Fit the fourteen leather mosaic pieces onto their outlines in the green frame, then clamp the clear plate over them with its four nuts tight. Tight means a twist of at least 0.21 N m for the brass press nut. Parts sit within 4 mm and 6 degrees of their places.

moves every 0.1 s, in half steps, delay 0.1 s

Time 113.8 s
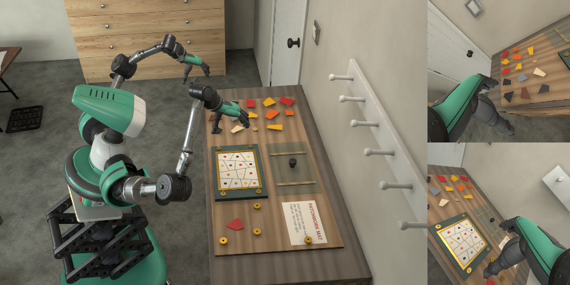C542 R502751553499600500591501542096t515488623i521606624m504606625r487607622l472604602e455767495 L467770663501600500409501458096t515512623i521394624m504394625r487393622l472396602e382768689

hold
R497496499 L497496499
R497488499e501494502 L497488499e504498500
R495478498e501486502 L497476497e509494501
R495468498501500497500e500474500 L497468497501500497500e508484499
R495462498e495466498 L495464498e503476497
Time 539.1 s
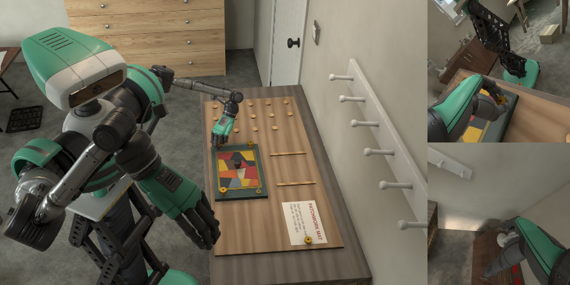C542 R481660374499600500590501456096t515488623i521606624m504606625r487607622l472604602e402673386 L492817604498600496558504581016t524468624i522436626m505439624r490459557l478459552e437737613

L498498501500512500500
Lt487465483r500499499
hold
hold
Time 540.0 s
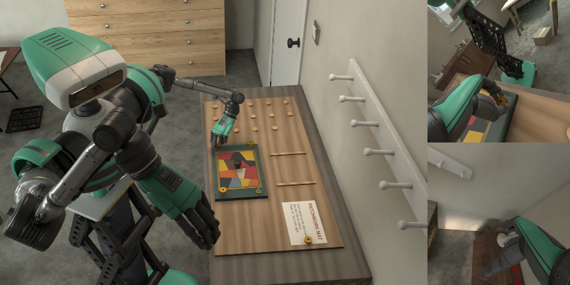C542 R481660374499600500590501456096t515488623i521606624m504606625r487607622l472604602e402673386 L492817604498600496562504578020t524471624i522434626m505437625r490458556l478458551e438736613

L500500500500502500500t499502500i500497500m500498500
Lt496508500i501493500m500492500r500502504l500501503
Lt494507501i501496500m501490501r500501504
Lt494504500i501498499m501494500r500502504l501502506
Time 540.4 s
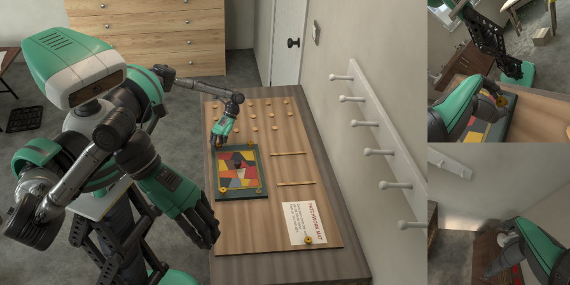C542 R481660374499600500590501456096t515488623i521606624m504606625r487607622l472604602e402673386 L492817604498600496563504577035t519478625i522428626m505428625r490459560l478459554e438736613

Lt495501500m501500501r500501505
Li501500500l500500503
Lt498500500m500501500r500499503l500500502
Lr500500502
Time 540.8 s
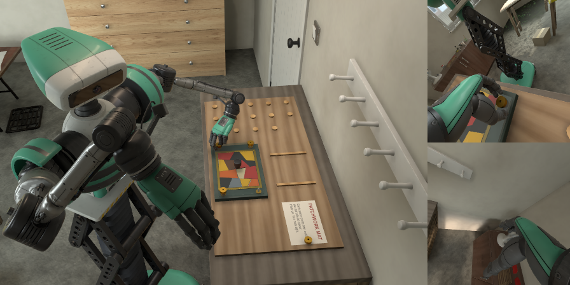C542 R481660374499600500590501456096t515488623i521606624m504606625r487607622l472604602e402673386 L492817604498600496563504577034t515478625i524429625m506429625r490460565l478461559e438736613

Lr500500502
Ll501500501
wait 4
L499498498
hold
hold
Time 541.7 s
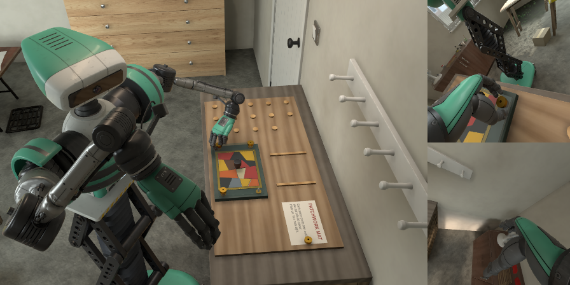C542 R481660374499600500590501456096t515488623i521606624m504606625r487607622l472604602e402673386 L492817604498600496563504577034t515478625i524429625m506428625r490460566l479461559e438736613

hold
hold
Le495516493
Le490530487
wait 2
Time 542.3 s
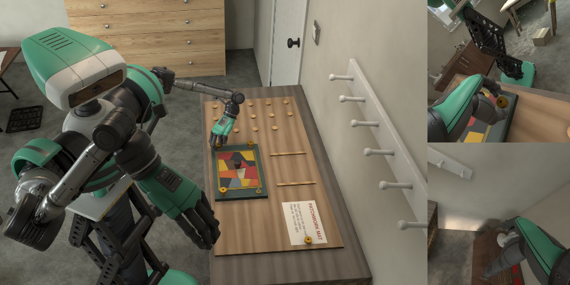C542 R481660374499600500590501456096t515488623i521606624m504606625r487607622l472604602e402673386 L492817604498600496563504577034t515478625i524429625m506428625r490460566l479461559e436740611

hold
L500492500
L500480500502500499500
L501462497
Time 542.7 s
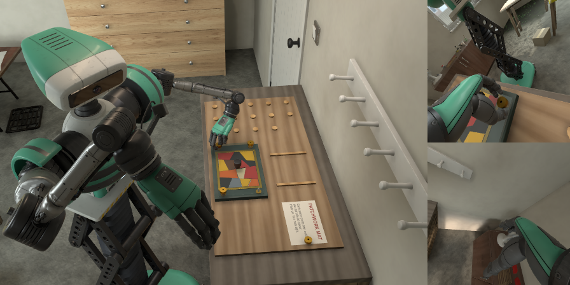C542 R481660374499600500590501456096t515488623i521606624m504606625r487607622l472604602e402673386 L492815604498600497563504577034t515478625i524429625m506428625r490460566l479461559e436739612

L504450490502496499500
L527454459500480500500
L549466424500460500500
L567482400502448499500
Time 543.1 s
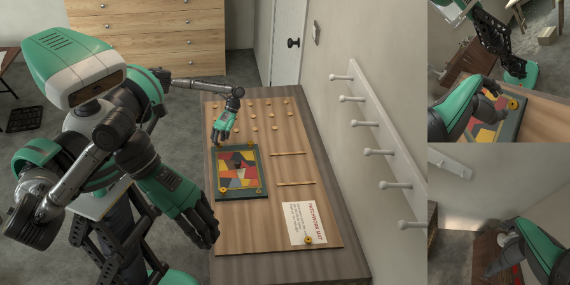C542 R480660374499600500590501456096t515488623i521606624m504606625r487607622l472604602e402673386 L499806593499600497548503588034t515478625i524429625m506428625r490460566l479461559e434740612

L572494389502442499500
L575500386500440500500
L577502385499440498500
L577502385501438497500
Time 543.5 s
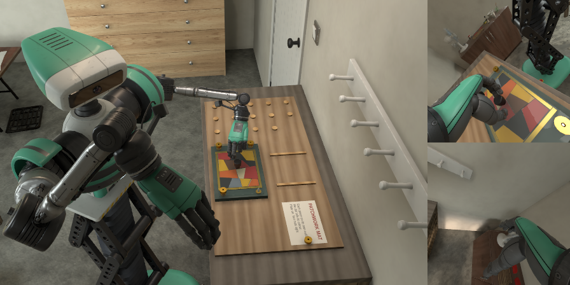C542 R481660374499600500590501456096t515488623i521606624m504606625r487607622l472604602e403673386 L514806570499600498508502600034t515478625i524429625m506428625r490460566l479461559e438746607

L574502384501438497500
L574500384500440496500
L576502383500440496500
L579502384499438496500
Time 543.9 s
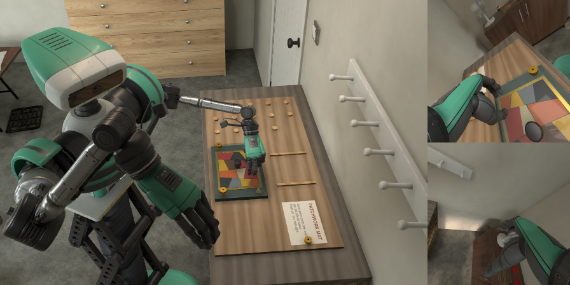C542 R481660374499600500590501456096t515488623i521606624m504606625r487607622l472604602e402673386 L529806546500600499466501594034t515478625i524429625m506428625r490460566l479461559e444752601

L579502384499438498500
L577502385501438497500
L577500385501440497500
L577500385500440496500
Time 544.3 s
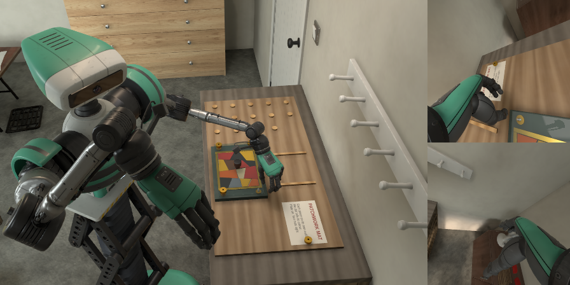C542 R481660374499600500590501456096t515488623i521606624m504606625r487607622l472604602e402673386 L545806523500600499430500571034t515478624i524429625m506428625r490460566l479461559e455760588

L577502385501438497500
L578502383501438497500
L578500383501438497500
L579500384501440497500
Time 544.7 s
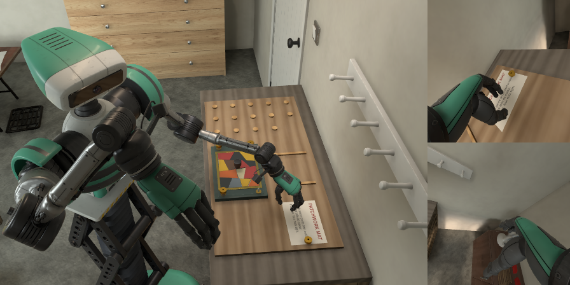C542 R481660374499600500590501456096t515488623i521606624m504606625r487607622l472604602e402673386 L560806499500600499406500535034t515478624i524429625m506428625r490460566l479461559e467766561

L574506389503442497500
L559528410503454497500
L539552437501468497500e537460414
L519558471502484499500e523472456
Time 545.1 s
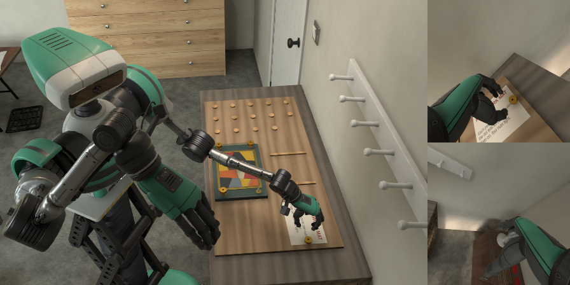C542 R481660373499600500590501456096t515488623i521606624m504606625r487607622l472604602e402673386 L570811483500600500400500508034t515478624i524429625m506428625r490460566l479461559e476759536

L506546493
L499534503
L499520503
hold
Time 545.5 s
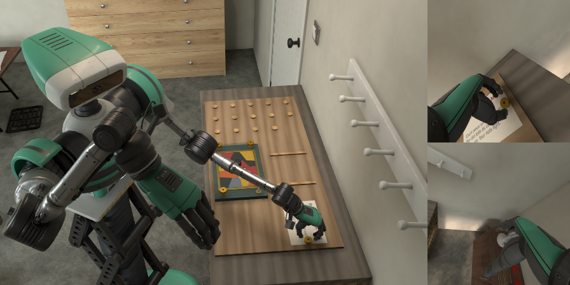C542 R481660374499600500590501456096t515488623i521606624m504606625r487607622l472604602e402673386 L571819482500600501400500506034t515478624i524429625m506428625r490460566l479461559e477758533

L500502500
hold
hold
hold
L503506503
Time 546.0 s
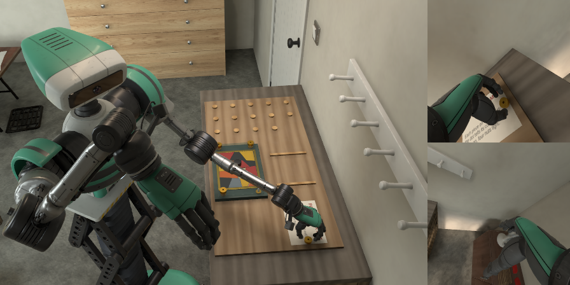C542 R481660374499600500590501456096t515488623i521606624m504606625r487607622l472604602e402673386 L571819482500600501400500506034t515478624i524429625m506428625r490460566l479461559e477758533

L504512505
L503516503
L501518502498500501500
L500516500
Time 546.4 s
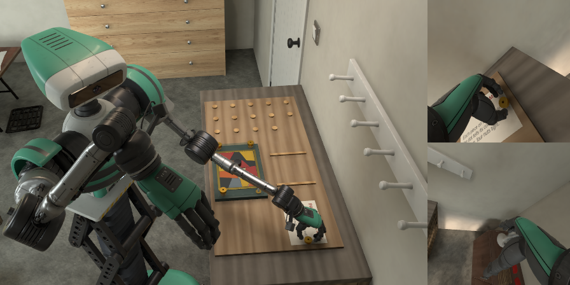C542 R481660374499600500590501456096t515488623i521606624m504606625r487607622l472604602e402673386 L572822482500600500400500506034t515478624i524429625m506428625r490460566l479461559e478757532

L500512500
hold
hold
hold
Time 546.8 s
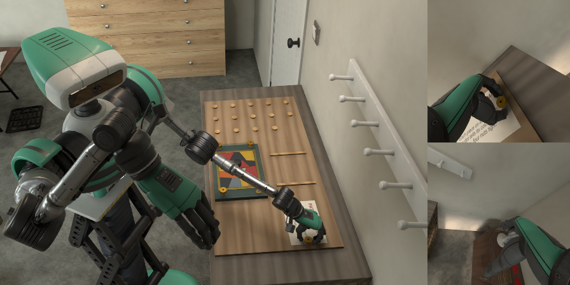C542 R481660374499600500590501456096t515488623i521606624m504606625r487607622l472604602e402673386 L572824482500600500400500506034t515478625i524429625m506429625r490460566l479461559e478756531

Lt500495500i500505500m500505500
hold
Lt500495500i500505500m500505500
Lt500495500i500505500m500505500
Lt500495500i500505500m500505500
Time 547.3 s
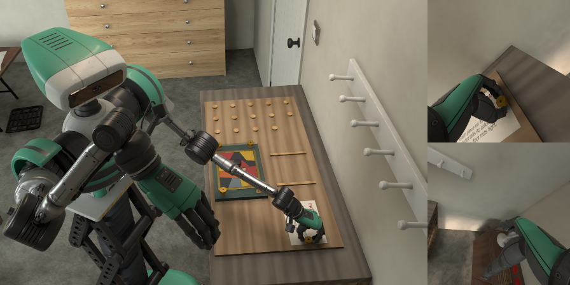C542 R481660374499600500590501456096t515488623i521606624m504606625r487607622l472604602e402673386 L572824482500600500400500506023t515472625i524434626m506435625r490460566l479461559e478756532

Lt499500500i500501500m500505500
Lt500496499i500503499m500501499
Lt501490497i499505498m500502498r500500499l500500499
Lt501485496i499507498m500504498r500500497l500500497
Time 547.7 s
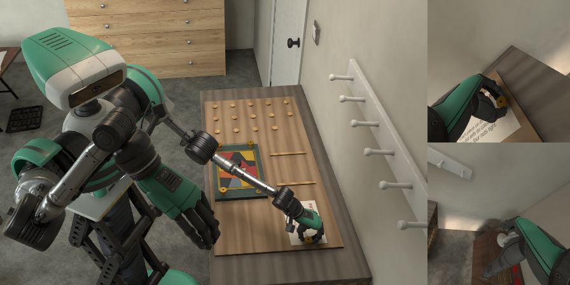C542 R481660374499600500590501456096t515488623i521606624m504606625r487607622l472604602e402673386 L572824482500600500400500506021t515472625i524436626m506437625r490460566l479461559e478756532

hold
Lm500505498r500500497l501500497
Li499508498r500500497
Lt502487497m500506498l501499498
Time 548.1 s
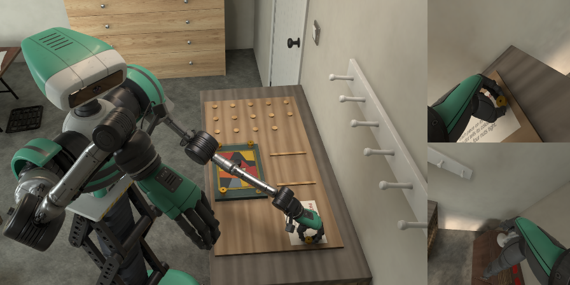C542 R481660374499600500590501456096t515488623i521606624m504606625r487607622l472604602e402673386 L572824482500600500400500506019t515471624i524436626m506437625r490460561l479460555e478756532

Lt502487496r500500497l500500498
Lt502486496l500500498
L500496500r500499497l500500498
L500488500t502486496i498509498l500499498
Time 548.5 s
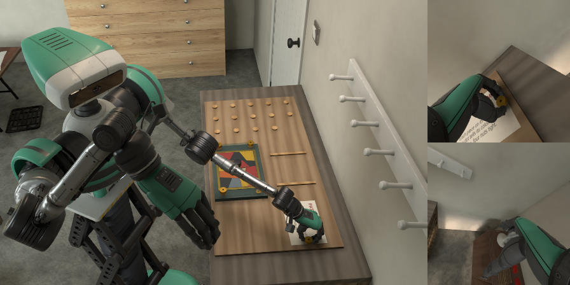C542 R481660374499600500590501456096t515488623i521606624m504606625r487607622l472604602e402673386 L572823482500600500400500506019t515471624i524436626m506437625r490460559l479460553e478756532

L498472501
L498456501r500499499l500499499
L496434506500496500500
L490412517500490500500
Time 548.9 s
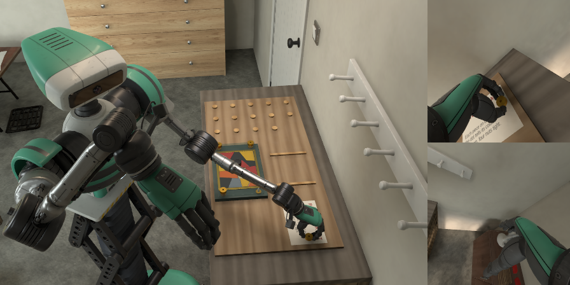C542 R481660374499600500590501456096t515488623i521606624m504606625r487607622l472604602e402673386 L571813483500600500400500504019t515471624i524436626m506437625r490459557l478459552e477758534

L468420543500476500500i499509497r499499499l500499499
L443454577500460500500
L424486601501446502500
L419498610501442502500
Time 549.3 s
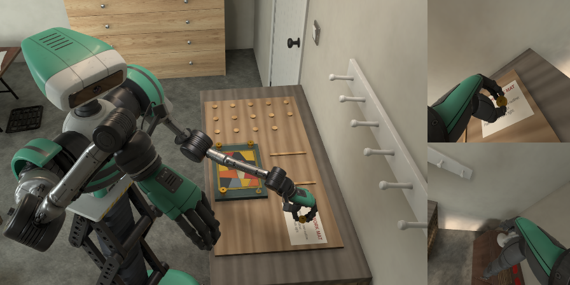C542 R481660374499600500590501456096t515488623i521606624m504606625r487607622l472604602e403673386 L561804497500600499402500480019t515471624i524436626m506437625r490458556l478458551e469766545

L417500611503440501500e438536555
L417500611503440501500e438528551
L418500608503440501500e438524544
L418500608501440502500
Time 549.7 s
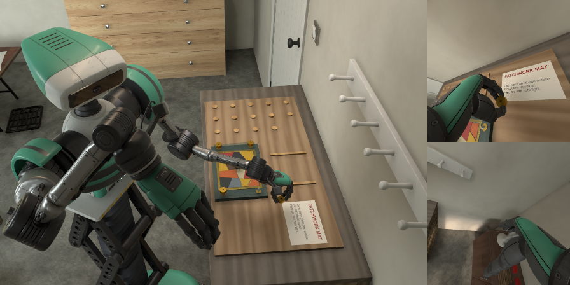C542 R481660374499600500590501456096t515488623i521606624m504606625r487607622l472604602e402673386 L543804522501600499422500437019t515471624i524436626m506437625r490458556l478458551e456772556

L425506603501444502500
L433514591503452501500
L453524564503464501500
L475534534503480501500
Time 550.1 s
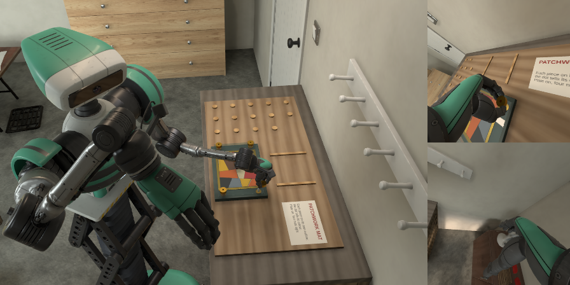C542 R480660374499600500590501456096t515488623i521606624m504606625r487607622l472604602e402673386 L532807537501600499443500418019t515471624i524436626m506437625r490458556l478458551e445775561

L492534512
L499526503
L500514500t503486496r500499499
hold
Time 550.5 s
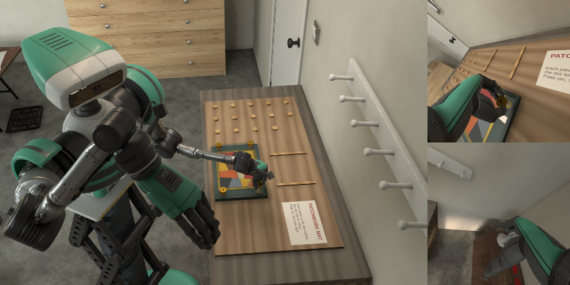C542 R481660374499600500590501456096t515488623i521606624m504606625r487607622l472604602e402673386 L531812539500600500445500416019t515471624i524436626m506437625r490458556l478458551e443776561

L498500501
hold
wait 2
L500502500
L498504501
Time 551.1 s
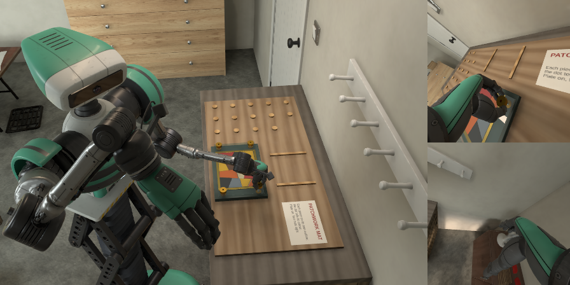C542 R481660374499600500590501456096t515488623i521606624m504606625r487607622l472604602e402673386 L531812539500600500445500416019t516471624i524436626m506437625r490457555l478458551e443776561

L496508501498500501500
L498510501
L498510501
L500510500
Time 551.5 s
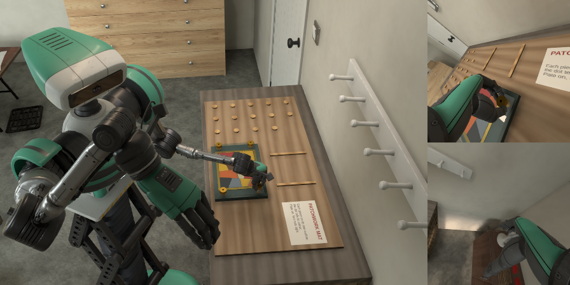C542 R481660374499600500590501456096t515488623i521606624m504606625r487607622l472604602e402673386 L531814539500600499445499416019t516471624i524436626m506437625r490457555l478458551e442776561

L500510500
L500510500
L497508499
L500498500
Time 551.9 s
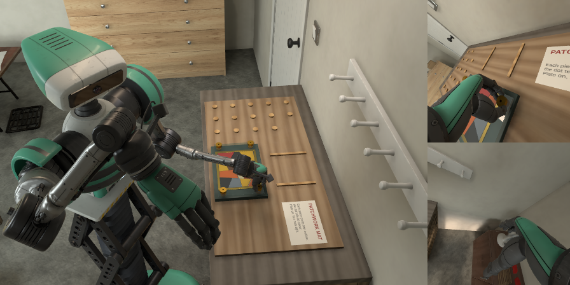C542 R480660374499600500590501456096t515488623i521606624m504606625r487607622l472604602e402673386 L531816539500600499445500416019t516470624i524435626m506438625r490457555l478458551e442776561

L500498500
hold
hold
hold
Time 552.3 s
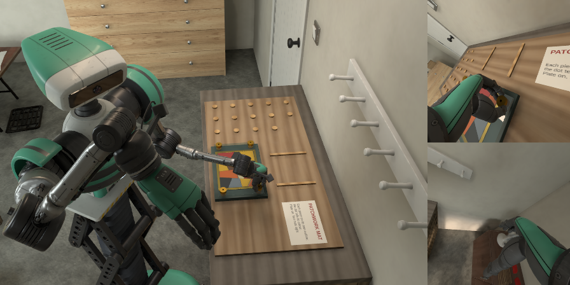C542 R481660374499600500590501456096t515488623i521606624m504606625r487607622l472604602e402673386 L531816539500600499445499416019t516470624i524435626m506437625r490457555l478458551e442776561

hold
L499500498500502500500t500487496
L497500499500506500500
L497500499500516500500
L497500499500532500500
L498500501500566500500
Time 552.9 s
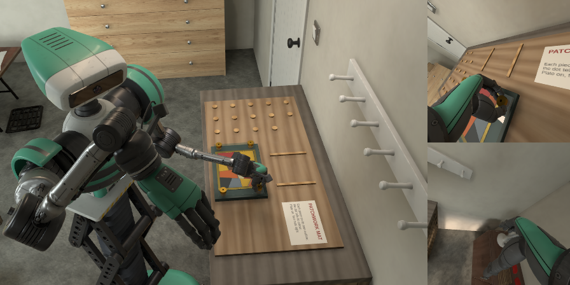C542 R481660374499600500590501456096t515488623i521606624m504606625r487607622l472604602e403673386 L531816539500600500439500421019t516470624i524435626m506437625r490457555l478458551e440776564

L498500501499600503500
L498500501499618503500e479444631
L498500501498622501500t500488497m500504498
L497500499498624501500
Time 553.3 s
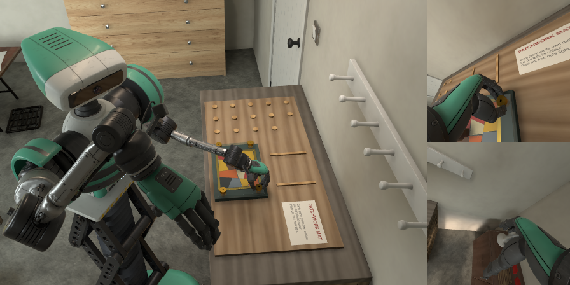C542 R481660374499600500590501456096t515488623i521606624m504606625r487607622l472604602e402673386 L531816540499600501403499478019t516470624i524435626m506437625r490457555l478458551e437766588

L497500499497622503500
L497500497497610503500
L497500499496596501500
L497500499496588501500t503489497m500506498
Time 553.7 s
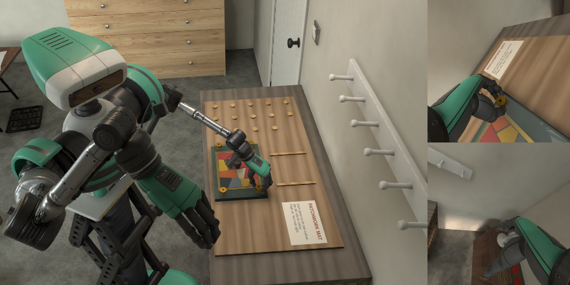C542 R481660374499600500590501456096t515488623i521606624m504606625r487607622l472604602e402673386 L531816540499600501422499562019t513470624i524436626m506436625r490457555l478458551e449744606

L498500501499584503500
L501500502499584503500
L498500501498590501500
L497500499498604501500
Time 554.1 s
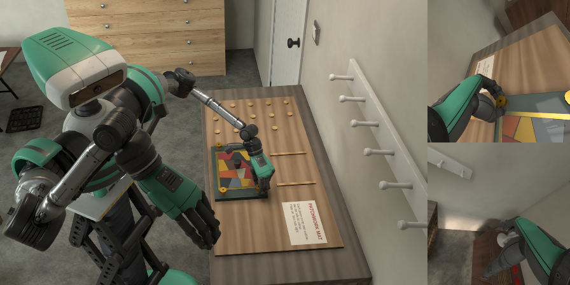C542 R481660373499600500590501456096t515488623i521606624m504606625r487607622l472604602e402673386 L532815540500600502471498596019t515471624i524436626m506437625r490457555l478458551e459740603

L497500499499616503500
L499500498499622503500
L499500498499622503500
L497500499499622503500e577500413
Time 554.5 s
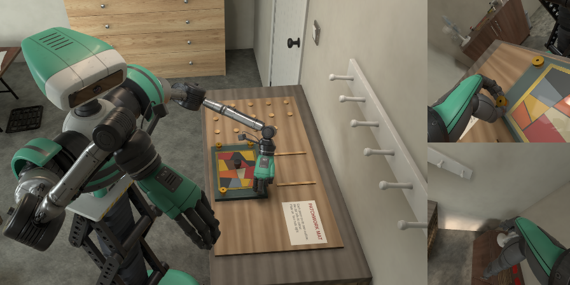C542 R481660374499600500590501456096t515488623i521606624m504606625r487607622l472604602e402673386 L532816539501600501552499586019t515471624i524436625m506438624r490457555l478458551e473747587

L497500499501622502500
L497500499501622502500t503487497m500503500
L497500499501620502500
L497500499500620500500e534480456
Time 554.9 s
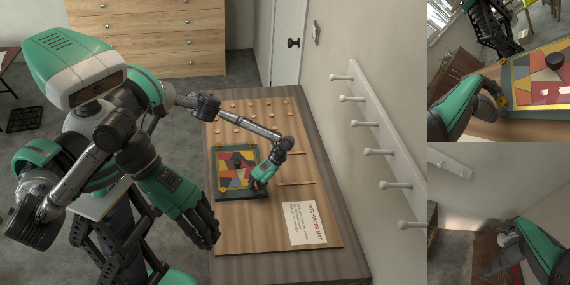C542 R481660374499600500590501456096t515488623i521606624m504606625r487607622l472604602e403673387 L531816538500600500599500516019t517472625i524436625m506439625r490457555l478458551e484745572

L496500500500604500500t500486497m500502499e529468480
L496500501501560502500
L498500501501520502500
hold
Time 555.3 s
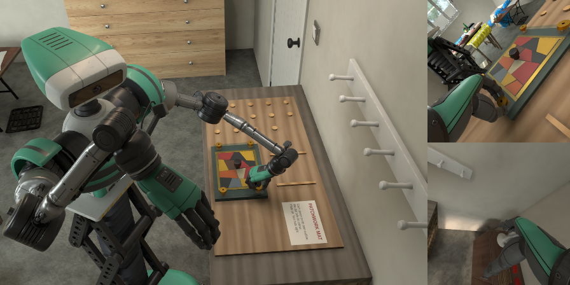C542 R481660374499600500590501456096t515488623i521606624m504606625r487607622l472604602e402673386 L531815538500600500595500469019t517472625i524436626m506438625r490457555l478458551e488741568

hold
L499500503500490500500t500492498i499505499m500502499
L499500503500476500500t500499500i500501500m500501500
L499500503501442502500t500501500i500499500m500499500
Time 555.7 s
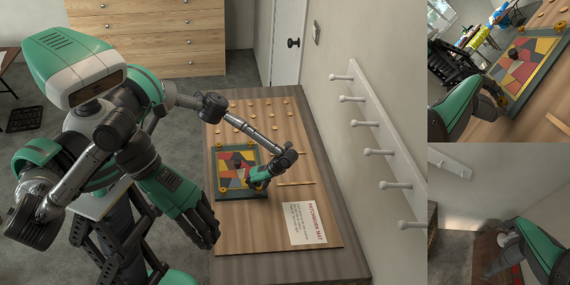C542 R481660374499600500590501456096t515488623i521606624m504606625r487607622l472604602e402673386 L531815538500600500597500476020t516472625i524436626m506438625r490457555l478458551e488741569

L499502503501408502500t501501500i500498500m500499500
L500502504500388500500t501501500i500497500m500498500
L500500504500384500500t502501500i500497500m500497500e464502571
L499498503500384500500t501502500i500497500m500496500
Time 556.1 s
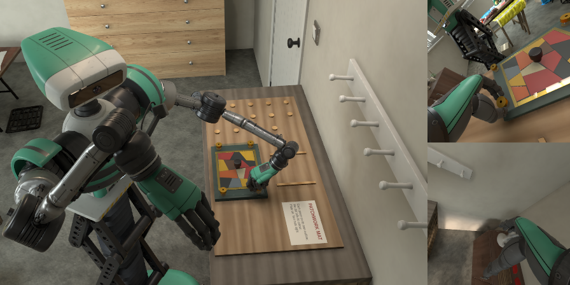C542 R481660373499600500590501456096t515488623i521606624m504606625r487607622l472604602e402673386 L531816539499600500593501536025t516475625i524433626m506436625r490457555l478458551e483743577

L499498503498382501500m500498500
L501498502497382499500m500499500
L500498500497384499500t499499500m500499500r500502504l500502503e434460593
L499498498497384497500t499499499i500501500r500501503l500501503
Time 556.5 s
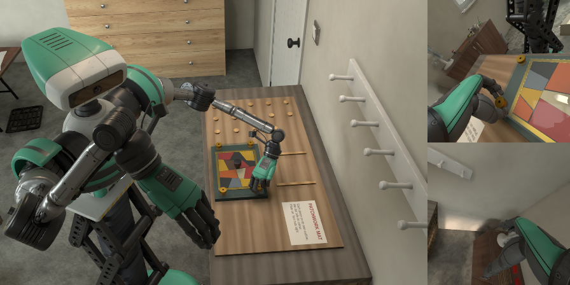C542 R481660374499600500590501456096t515488623i521606624m504606625r487607622l472604602e403673387 L531816539499600499527502596029t517476625i524431626m506433625r490458556l478458551e472739595

L500496500497388497500r500501503l500501503
L499496498497410499500r500502503l500500503
L499498498499434498500t499499500r500503504l500500503
L499500498499450498500r500502503
